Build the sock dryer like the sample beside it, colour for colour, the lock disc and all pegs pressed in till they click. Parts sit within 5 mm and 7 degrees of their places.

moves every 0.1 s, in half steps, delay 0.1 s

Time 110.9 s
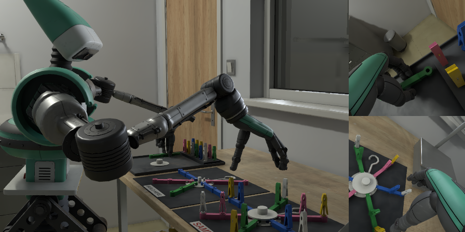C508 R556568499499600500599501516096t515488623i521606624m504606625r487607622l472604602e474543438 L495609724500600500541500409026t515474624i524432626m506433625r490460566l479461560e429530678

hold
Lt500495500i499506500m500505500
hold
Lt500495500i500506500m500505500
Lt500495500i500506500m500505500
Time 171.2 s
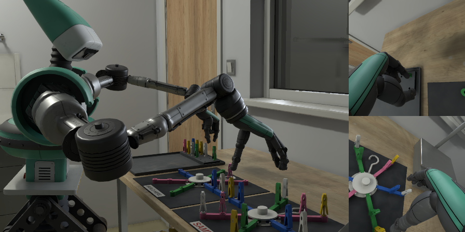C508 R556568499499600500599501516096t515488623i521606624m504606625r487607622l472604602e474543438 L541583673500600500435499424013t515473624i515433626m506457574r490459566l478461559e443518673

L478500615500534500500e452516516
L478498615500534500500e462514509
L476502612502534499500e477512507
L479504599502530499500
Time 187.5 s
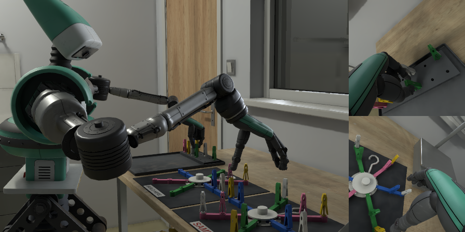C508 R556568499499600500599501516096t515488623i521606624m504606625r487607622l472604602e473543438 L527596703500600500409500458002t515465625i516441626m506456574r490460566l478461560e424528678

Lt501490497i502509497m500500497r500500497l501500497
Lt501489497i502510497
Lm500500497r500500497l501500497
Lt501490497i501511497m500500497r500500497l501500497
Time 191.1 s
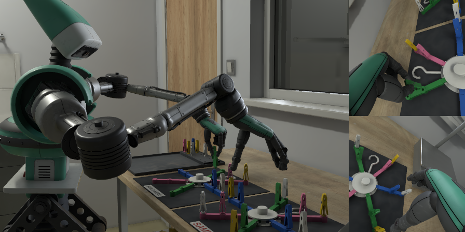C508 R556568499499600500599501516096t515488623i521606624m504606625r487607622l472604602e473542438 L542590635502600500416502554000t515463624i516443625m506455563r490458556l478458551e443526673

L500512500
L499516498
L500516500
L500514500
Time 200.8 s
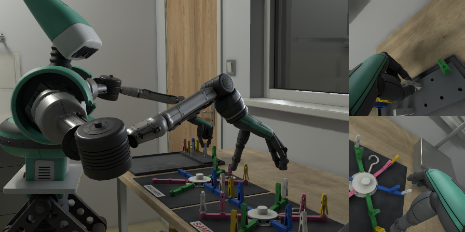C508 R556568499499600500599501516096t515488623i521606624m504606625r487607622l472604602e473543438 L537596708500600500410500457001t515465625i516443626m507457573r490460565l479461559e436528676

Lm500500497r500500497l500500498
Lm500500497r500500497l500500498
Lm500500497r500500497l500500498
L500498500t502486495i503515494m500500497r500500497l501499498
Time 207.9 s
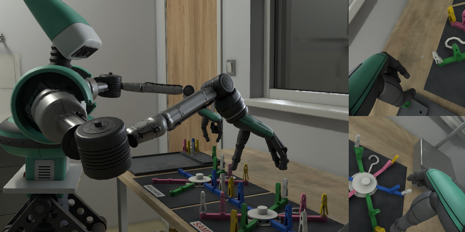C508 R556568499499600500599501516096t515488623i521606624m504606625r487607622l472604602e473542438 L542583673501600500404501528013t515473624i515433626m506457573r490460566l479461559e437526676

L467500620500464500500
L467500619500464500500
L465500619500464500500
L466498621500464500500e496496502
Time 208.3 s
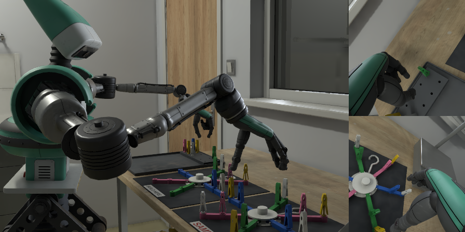C508 R556568499499600500599501516096t515488623i521606624m504606625r487607622l472604602e473542438 L534583700500600499400500501013t515473624i515433626m506457574r490460566l479461560e431527677

L466500621501464502500e508494498
L468500618503464501500
L471506605502468499500
L475510586502474499500
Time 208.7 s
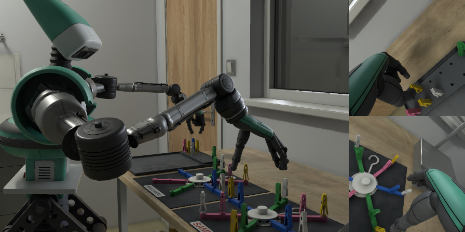C508 R556568499499600500599501516096t515488623i521606624m504606625r487607622l472604602e473543438 L526584728500600499404500471013t515473624i515433626m506457574r490460566l479461560e434527677

L483512557503482501500
L493510532503490501500
L498506514
L499502503500498500500
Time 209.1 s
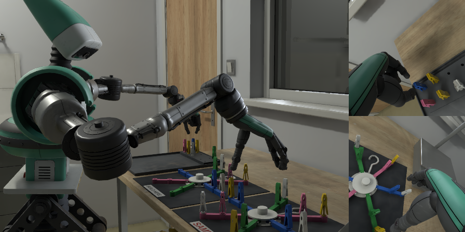C508 R556568499499600500599501516096t515488623i521606624m504606625r487607622l472604602e473543438 L524586737500600500407500463013t515473624i515433626m506457574r490460566l479461560e438529676

hold
hold
L502514499500496500500
L504528500500492500500
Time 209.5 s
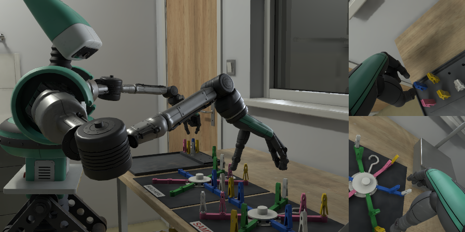C508 R556568499499600500599501516096t515488623i521606624m504606625r487607622l472604602e473543438 L524586737500600500408500462013t515473624i515433626m506457574r490460566l479461560e437529676

L506540499500492500500
L504542500500494500500
L502532499
L500518500
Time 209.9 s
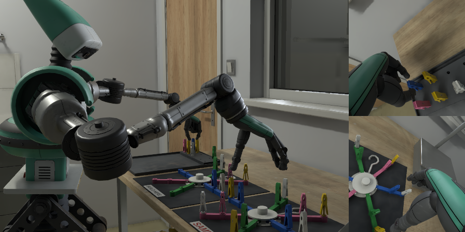C508 R556568499499600500599501516096t515488623i521606624m504606625r487607622l472604602e473543438 L525595737500600500410500457013t515473624i515433626m506457574r490460566l479461560e439532675

hold
hold
hold
L500500500t500497501i500505500
hold
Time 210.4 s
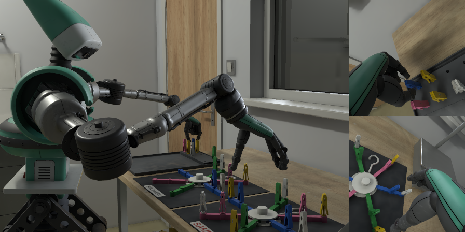C508 R556568499499600500599501516096t515488623i521606624m504606625r487607622l472604602e473543438 L525596737500600500410500457013t515473624i515433626m506457574r490460566l479461560e440532675

Lt500496500i500506500
Lt500495500i500506500
Lt500495500i501506500
Lt500495500i501506500
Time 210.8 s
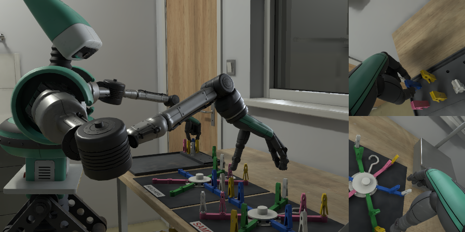C508 R556568499499600500599501516096t515488623i521606624m504606625r487607622l472604602e473543438 L525596737500600500410500457004t515468625i516441626m506457574r490460566l479461560e440532675

Lt500499500
Lt501495498i501506498m500500499r500500499
Lt501491497i501509496m500500497r500500497l500500498
Lt501487496i502511496l501500497
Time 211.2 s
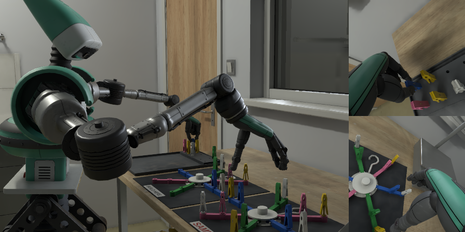C508 R556568499499600500599501516096t515488623i521606624m504606625r487607622l472604602e473543438 L525596737500600500410500457002t515467625i516444626m506457574r490460565l479461559e440532675

Lm500500497r500500497
Li502511496m500500497r500500497l501499497
Lm500500497r500500497
Lm500500497r500500497l500500498
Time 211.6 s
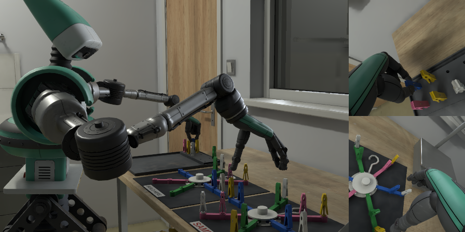C508 R556568499499600500599501516096t515488623i521606624m504606625r487607622l472604602e473543438 L525596737500600500410500457001t515466624i517444626m506457570r490460561l479460556e440532675

Lm500500497r500500497l500500498
L499496498t502480493i503519492m500500497r500499498l500500498
L499490498t504471487i505528486m500500497l500499498
L498478501t504470486i506529485r499499498
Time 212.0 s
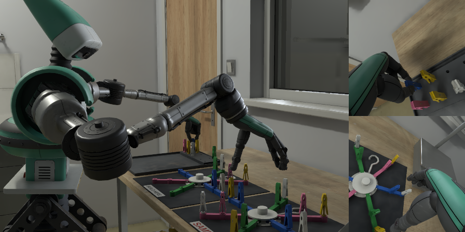C508 R556568499499600500599501516096t515488623i521606624m504606625r487607622l472604602e473543438 L525596737500600500410500457000t515465624i516444625m507456566r491459558l479460553e439532675

L498458501t504470486m500499498l500499499
L499436498i506530484r500499498l500499499
L499416494m500499498e485466505
L498414481e475464508
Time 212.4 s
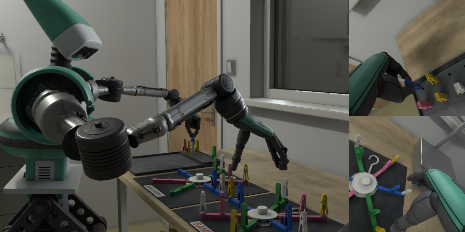C508 R556568499499600500599501516096t515488623i521606624m504606625r487607622l472604602e473543438 L525585737500600500410500457000t515464624i516444625m507455564r490458556l478459551e436527676

L496426460
L491450435
L489472410500498500500
L488488393
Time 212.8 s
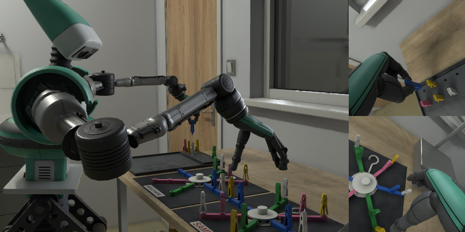C508 R556568499499600500599501516096t515488623i521606624m504606625r487607622l472604602e473543438 L524572728500600500410500457000t515464624i516444625m507455562r490458556l478458551e428524678

L488496384500500500500
L489500381500500500500
L489502381
L489502381
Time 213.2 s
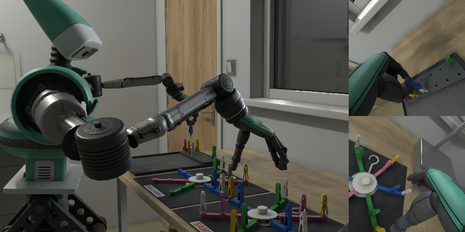C508 R556568499499600500599501516096t515488623i521606624m504606625r487607622l472604602e473543438 L521570701501600502410502456000t515464624i516444625m507455562r490458556l478458551e414527679

L489502381498500501500
L487502382
L486502380498498501500
L489502381
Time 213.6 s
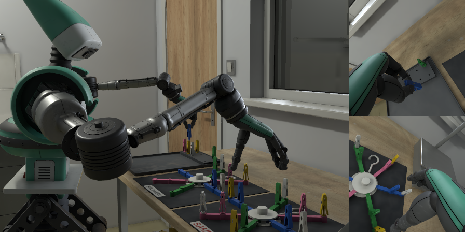C508 R556568499499600500599501516096t515488623i521606624m504606625r487607622l472604602e473543438 L519570679501600502410502456000t515464624i516444625m507455562r490458556l478458551e411528679

L489500381501500502500
L489504385
Re500500500 L490510393500500500500e541482498
L490524411
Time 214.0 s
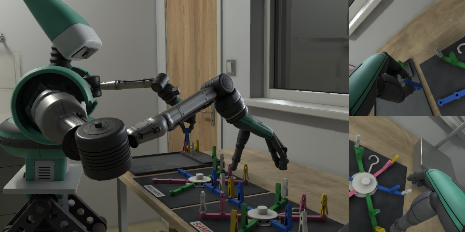C508 R556568499499600500599501516096t515488623i521606624m504606625r487607622l472604602e473543438 L516571650501600502411502455000t515464624i516444625m507455562r490458556l478458551e419525679

L494540436
L496560460t505471487r499499500
L498568483
L498562496
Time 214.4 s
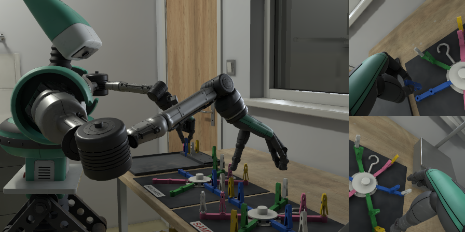C508 R556568499499600500599501516096t515488623i521606624m504606625r487607622l472604602e473543438 L515579638501600502411502455000t515464624i516444625m507455562r490458556l478458551e424525678

L500544500
L500526500
hold
hold
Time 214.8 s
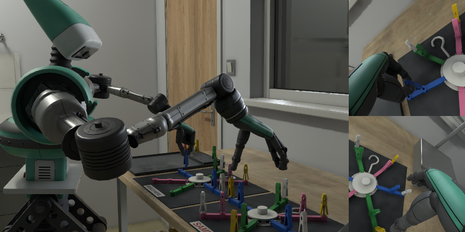C508 R556568499499600500599501516096t515488623i521606624m504606625r487607622l472604602e473543438 L515590637501600502411502455000t515464624i516444625m507455562r490457556l478458551e426527678

hold
L500500500498496501500
L500502500498492501500
L500504500498492501500
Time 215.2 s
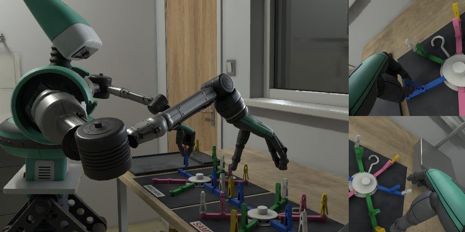C508 R556568499499600500599501516096t515488623i521606624m504606625r487607622l472604602e473543438 L515590637501600501412501453000t515464624i516444625m507455562r490457556l478458551e426527678

L502506499497494499500
L502510499
L500514500
L498514501
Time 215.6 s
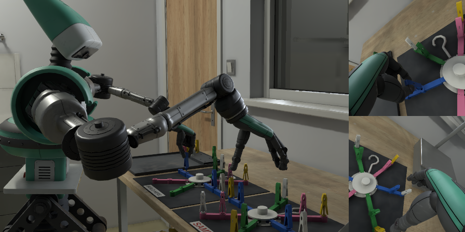C508 R556568499499600500599501516096t515488623i521606624m504606625r487607622l472604602e473543438 L515592637501600500414501450000t515464624i516444625m507455562r490457556l478458551e427527678

L500514500
L500512500
L499510498
hold
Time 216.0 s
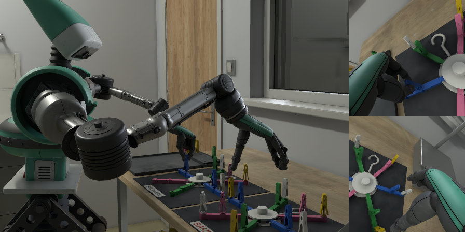C508 R556568499499600500599501516096t515488623i521606624m504606625r487607622l472604602e473543438 L515594637502600500414501450000t515464624i516444625m507455562r490457556l478458551e428527678

hold
hold
L498500501
L498494501
L498492501
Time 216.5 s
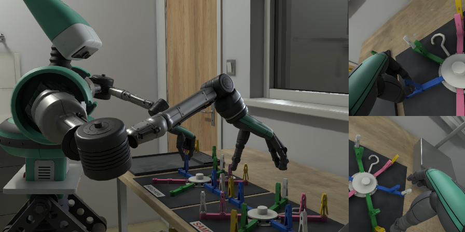C508 R556568499499600500599501516096t515488623i521606624m504606625r487607622l472604602e473543438 L515594637501600500414501450000t515464624i516444625m507455562r490457556l478458551e428527678

hold
L500498500
hold
L500500500
L500508500
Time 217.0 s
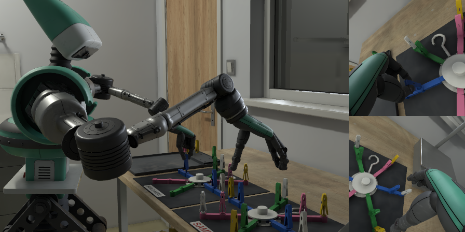C508 R556568499499600500599501516096t515488623i521606624m504606625r487607622l472604602e473543438 L515593637501600500414501450000t515464624i516444625m507455562r490457556l478458551e427527678

L500516500
L500522500
L498528501
L496528502
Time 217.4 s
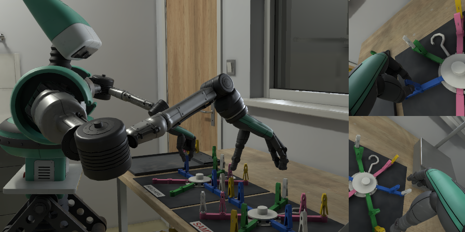C508 R555568499499600500599501516096t515488623i521606624m504606625r487607622l472604602e473543438 L515595637502600500413502450000t515464624i516444625m507455562r490457556l478458551e428528678

L497528504t504471486
L497522504
hold
hold
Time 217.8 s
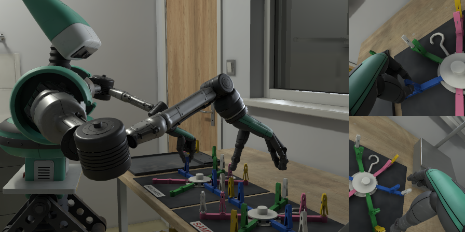C508 R555568499499600500599501516096t515488623i521606624m504606625r487607622l472604602e473543438 L515596637503600501413502450000t515464623i516444625m507455562r490457556l478458551e428528678

L497512504
L497502504500500504500
L499498503499502503500
L501496502500504500500
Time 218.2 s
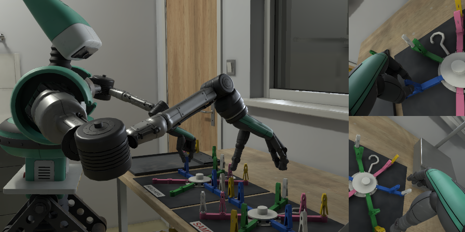C508 R556568499499600500599501516096t515488623i521606624m504606625r487607622l472604602e473543438 L515596637501600500413501451000t515464624i516444625m507455562r490457556l478458551e428528678

L501496502500504500500
L500496500
hold
hold
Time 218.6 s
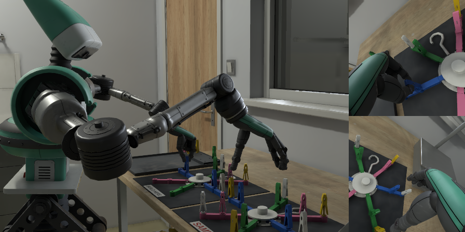C508 R556568499499600500599501516096t515488623i521606624m504606625r487607622l472604602e473543438 L515596638501600500412501452000t515464624i516444625m507455562r490457556l478458551e428528678

hold
Lt502477491i504523489
Lt501492498i501508498
L498498501t500501500i500499500
Lt500501500
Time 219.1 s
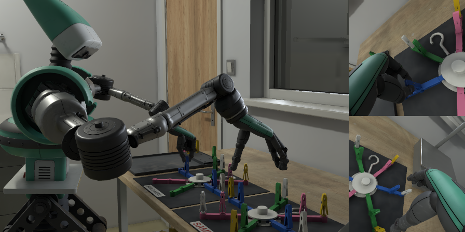C508 R556568499499600500599501516096t515488623i521606624m504606625r487607622l472604602e473543438 L515596638501600500412501452001t515465624i516443626m507455562r490457556l478458551e428528678

Lt500501499i500499499
Lt500502499i499498499
Lt500505500i499494500m500500502r500501501l500501501
Lt500508501i499491500r500502504l500502504
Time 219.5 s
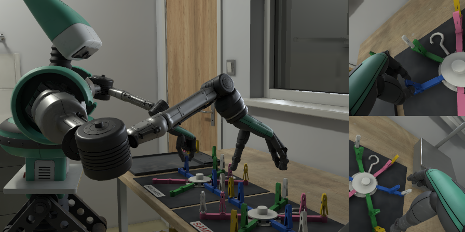C508 R556568499499600500599501516096t515488623i521606624m504606625r487607622l472604602e473543438 L515595638501600500412501452007t515469623i516439625m507455563r490458557l478459551e427528678

Lt500505501i499494500m500501507r500501503l500501503
Lm500501504r500501507l501501505
Lm500501507l501501504
Lm500500505l501501504
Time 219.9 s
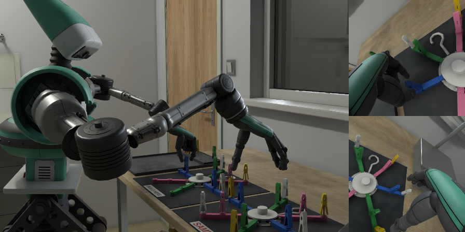C508 R556568499499600500599501516096t515488623i521606624m504606625r487607622l472604602e473543438 L515595638501600500412501452014t515474624i515433625m507457569r490460564l478461557e427528678

L500498500m499500505r500500502
hold
L500496500r500500501
L500490500m500500501
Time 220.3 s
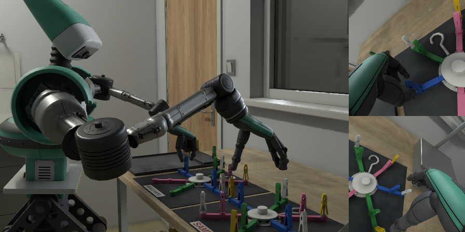C508 R556568499499600500599501516096t515488623i521606624m504606625r487607622l472604602e473543438 L515595638501600500412501452014t515474624i515433625m506457574r490460566l479461559e427528678

L498478501
L501462511
L503452525
L507456552499502503500
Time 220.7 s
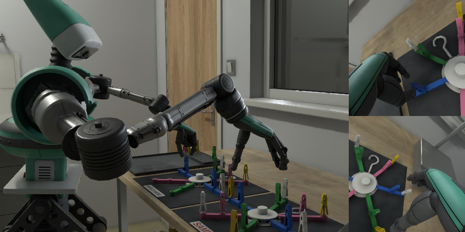C508 R556568499499600500599501516096t515488623i521606624m504606625r487607622l472604602e473543438 L516589639501600500412501452014t515474624i515433625m506457574r490460566l479461559e426527678

L512466579
L516482601500502500500
L518494616500502500500
L517500621500502500500
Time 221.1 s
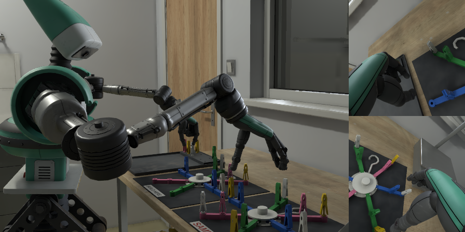C508 R556568499499600500599501516096t515488623i521606624m504606625r487607622l472604602e473543438 L519583661500600500411499454014t515474624i515433625m506457574r490460566l479461559e417528679

L517500621
L518498620502502499500
L518498620502504499500
L518500620
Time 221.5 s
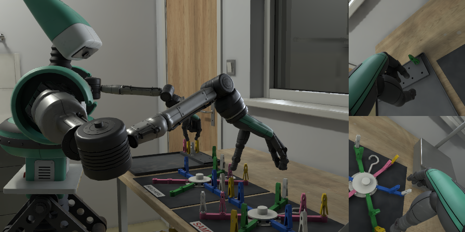C508 R556568499499600500599501516096t515488623i521606624m504606625r487607622l472604602e473543438 L523583687500600500410499455014t515474624i515433625m506457574r490460566l479461559e416528679

Re500502500 L518500620502502499500e529488499
L518500620502502499500
L517496618502502499500
L515506604500502500500
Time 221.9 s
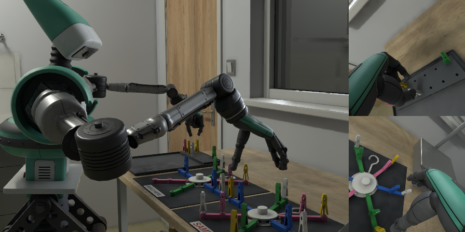C508 R556568499499600500599501516096t515488623i521606624m504606625r487607622l472604602e473543438 L526583714499600500410499457014t515474624i515433625m506457574r490460566l479461559e424526678

L514510584
L509512556502502499500
L506512530
L503506512
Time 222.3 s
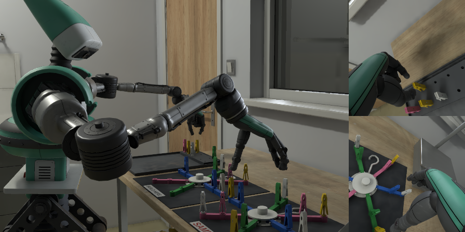C508 R556568499499600500599501516096t515488623i521606624m504606625r487607622l472604602e473543438 L528586727500600499409500458014t515474624i515433625m506457574r490460566l479461559e434527677

hold
hold
hold
hold
hold
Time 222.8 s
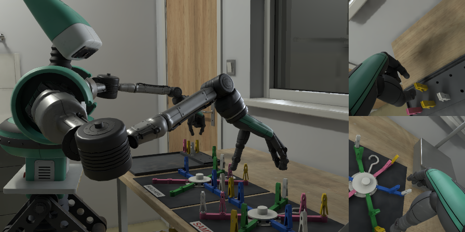C508 R556568499499600500599501516096t515488623i521606624m504606625r487607622l472604602e473543438 L529586727500600500409500458014t515474624i515433625m506457574r490460566l479461559e434527676

L500502500
hold
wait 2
L499512498
L501526497
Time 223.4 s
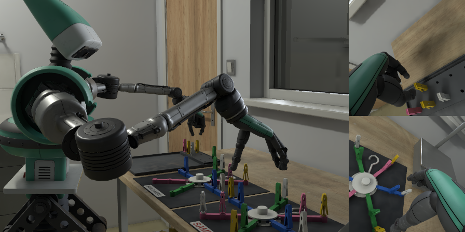C508 R556568499499600500599501516096t515488623i521606624m504606625r487607622l472604602e473543438 L529586727500600500409500458014t515474624i515433625m506457574r490460566l479461559e434527676

L502538499500498500500
L502542499
L500532500
L498518501
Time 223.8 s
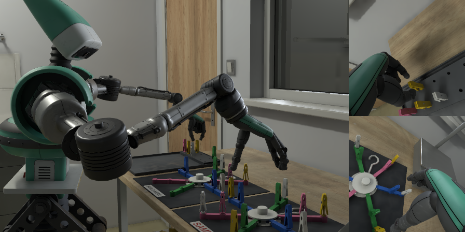C508 R556568499499600500599501516096t515488623i521606624m504606625r487607622l472604602e473543438 L529595727500600500410500457014t515474624i515433625m506457574r490460566l479461559e436529676

L498508501
hold
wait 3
Lt500495500i500505500
hold
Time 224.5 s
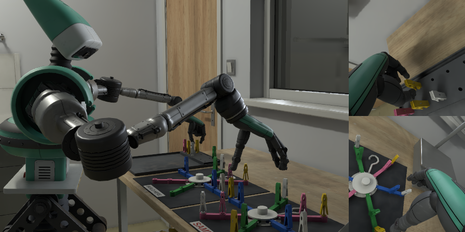C508 R556568499499600500599501516096t515488623i521606624m504606625r487607622l472604602e473543438 L529596727500600500410500457014t515474624i515433625m506457574r490460566l479461559e436530676

Lt500495500i500505500
Lt500496500i501505500
Lt500496500i501505500
Lt500496500i501505500
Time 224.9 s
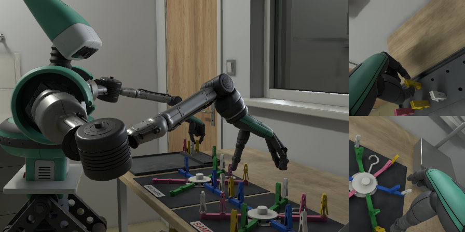C508 R556568499499600500599501516096t515488623i521606624m504606625r487607622l472604602e473543438 L529596727500600500410500457005t515468624i515439626m506457574r490460566l479461559e436530676

Lt500495500i500505500
Lt500497499i500503499
Lt501493497i501507497m500500498r500500498l500500499
L500500500t501489496i502511495m500500497r500500497l501500497
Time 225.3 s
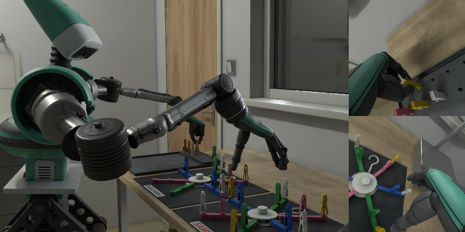C508 R556568499499600500599501516096t515488623i521606624m504606625r487607622l472604602e473543438 L529596727500600500410500457001t515466625i516442626m506457574r490460566l479461559e436530676

Lm500500497r500500497
Lm500500497r500500497l501499497
Lm500500497r500500497
Lm500500497l500500498
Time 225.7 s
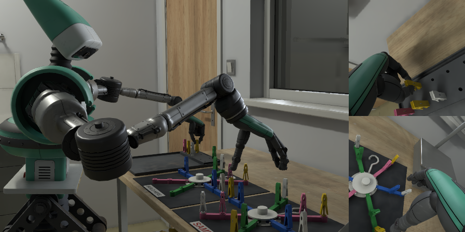C508 R556568499499600500599501516096t515488623i521606624m504606625r487607622l472604602e473543438 L529596727500600500410500457000t515465624i516443625m506456571r490460562l479461556e436530676

Lm500500497r500499497l500500498
L500496500t502481493i503517493m500500497l500499498
L500490500t504472487i505526487m500500497r500499498
L500476500t504471486i506528486m500500497r500499498l500499498
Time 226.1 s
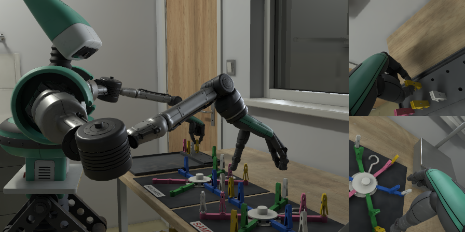C508 R556568499499600500599501516096t515488623i521606624m504606625r487607622l472604602e473543438 L529596727500600500410500457000t515464624i516443625m506456567r490459559l479460553e436530676

L500454500t504471487m500500497
L496432497m500499498r500499498l500499499e487476504
L496414491m500499498l500499499e483470506
L493414477
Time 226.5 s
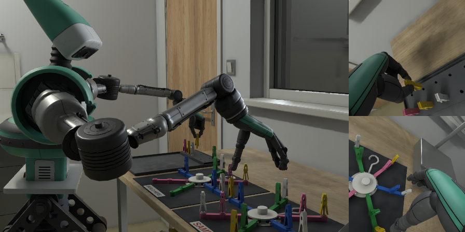C508 R556568499499600500599501516096t515488623i521606624m504606625r487607622l472604602e473543438 L529584727500600500410500457000t515464624i516443625m506455564r490458557l478459551e433525677

L486430453
L480452427500498500500
L474478401
L472492387500498500500
